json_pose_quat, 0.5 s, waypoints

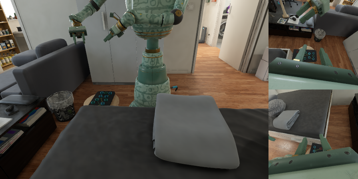R 322 -474 939, 75 32 -58, 39 -92 -1, 43. L 268 -303 941, -14 -79 -60, -99 17 0, 44. Camera 1279 -5 1107, -87 -12 -47, -11 99 -5
{"right": {"position": [0.322, -0.474, 0.939], "rotation": [0.096, -0.872, -0.176, -0.447], "gripper": 0.043}, "left": {"position": [0.268, -0.303, 0.941], "rotation": [0.343, 0.576, -0.684, 0.289], "gripper": 0.044}}

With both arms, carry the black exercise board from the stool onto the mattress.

{"right": {"position": [0.323, -0.474, 0.813], "rotation": [0.095, -0.874, -0.177, -0.443]}, "left": {"position": [0.268, -0.303, 0.815], "rotation": [0.346, 0.577, -0.682, 0.287]}}
